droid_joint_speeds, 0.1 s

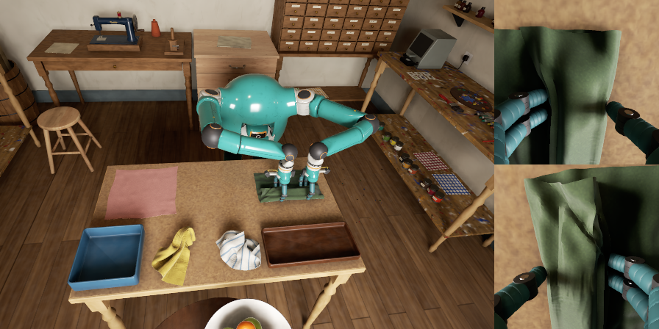R joints 125 32 -87 91 -81 79 86, 467 62 22, 1 0 -100, -100 1 -1, 63, tips 0 -41 145, 12 39 147, -12 39 147. L joints 107 72 -74 117 -87 84 69, 468 182 23, 2 -1 -100, 100 0 2, 63, tips 0 41 146, 12 -39 146, -12 -39 147. Torso joints 371. Base. Camera 1290 -266 1000, -71 14 -69, 13 99 7

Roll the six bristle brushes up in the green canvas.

[0.12, -0.02, -0.04, 0.15, -0.10, 0.03, 0.19, 0.46, 0.000, -0.031, 0.000, 0.000, 0.041, 0.000, 0.000, 0.040, 0.000, 0.03, 0.06, 0.03, 0.14, -0.02, 0.01, 0.09, 0.46, 0.000, 0.030, 0.002, 0.000, -0.032, 0.000, 0.000, -0.032, 0.001, 0.000, 0.000, 0.000, 0.00]
